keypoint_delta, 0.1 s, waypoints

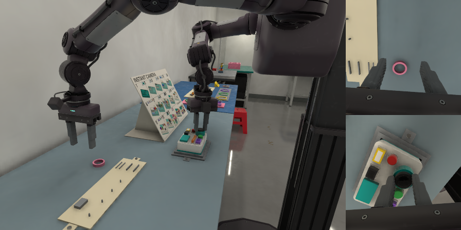R 120 310 807, 0 100 0, 96 0 27, 27. L -264 284 590, 0 100 1, -95 0 30, 56. Base. Camera 391, 1 31 95, 100 -3 0

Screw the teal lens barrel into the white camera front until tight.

R501502501525500512474500487 L500500501501500500501500500 B500500500
